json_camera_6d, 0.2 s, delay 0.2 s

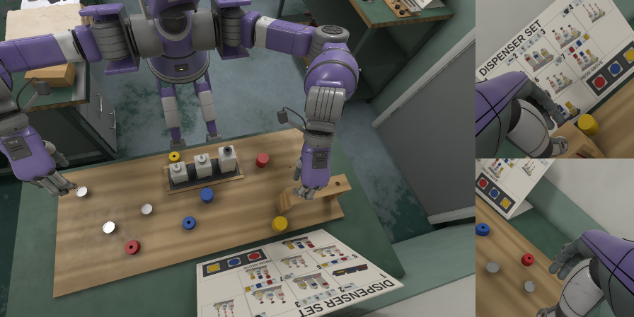R -405 38 534, -7 42 91, 43 83 -35, 50, tips 15 14 125, 24 79 125, 7 79 125, -10 40 66. L 158 66 597, -8 42 90, -9 -90 42, 19, tips 15 -30 124, 24 -64 125, 6 -64 125, -10 -40 66. Base. Camera 766, 7 -42 -90
{"right": {"position": [-0.405, 0.038, 0.534], "rotation": [0.903, -0.362, 0.233, 0.425, 0.833, -0.354], "gripper": 0.050, "thumb": [0.015, 0.014, 0.125], "index": [0.024, 0.079, 0.125], "middle": [0.007, 0.079, 0.125], "ring": [-0.010, 0.040, 0.066]}, "left": {"position": [0.158, 0.066, 0.597], "rotation": [-0.993, 0.049, -0.105, -0.089, -0.905, 0.417], "gripper": 0.019, "thumb": [0.015, -0.030, 0.124], "index": [0.024, -0.064, 0.125], "middle": [0.006, -0.064, 0.125], "ring": [-0.010, -0.040, 0.066]}, "base": [0.000, 0.000, 0.000]}

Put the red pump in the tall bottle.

{"right": {"position": [-0.405, 0.038, 0.534], "rotation": [0.903, -0.362, 0.233, 0.425, 0.833, -0.354], "gripper": 0.050, "thumb": [0.015, 0.014, 0.125], "index": [0.024, 0.079, 0.125], "middle": [0.007, 0.078, 0.125], "ring": [-0.010, 0.040, 0.066]}, "left": {"position": [0.181, 0.077, 0.607], "rotation": [-0.993, 0.048, -0.106, -0.089, -0.905, 0.415], "gripper": 0.019, "thumb": [0.015, -0.030, 0.124], "index": [0.024, -0.064, 0.125], "middle": [0.006, -0.064, 0.125], "ring": [-0.010, -0.040, 0.066]}, "base": [0.000, 0.000, 0.000]}
